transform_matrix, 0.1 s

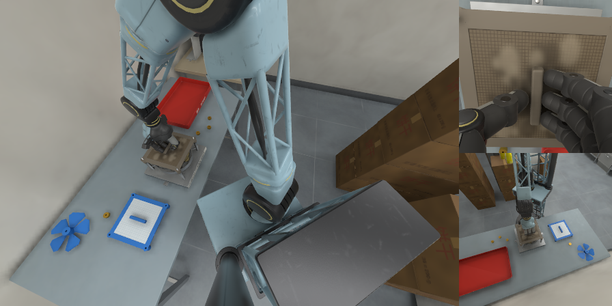R 486 273 174, 2 2 -100, 68 73 3, 15, tips 0 -21 176, 30 18 178, 0 18 179, -30 18 178. Camera 0 175 805, 44 -21 -87, -43 -90 0
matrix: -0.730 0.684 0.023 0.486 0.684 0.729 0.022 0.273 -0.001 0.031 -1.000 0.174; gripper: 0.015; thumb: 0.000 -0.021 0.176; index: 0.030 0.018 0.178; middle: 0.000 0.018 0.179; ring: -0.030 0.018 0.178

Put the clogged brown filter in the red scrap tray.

matrix: -0.729 0.684 0.023 0.486 0.684 0.729 0.022 0.273 -0.002 0.032 -1.000 0.173; gripper: 0.008; thumb: 0.000 -0.017 0.175; index: 0.030 0.015 0.177; middle: 0.000 0.014 0.178; ring: -0.030 0.016 0.178
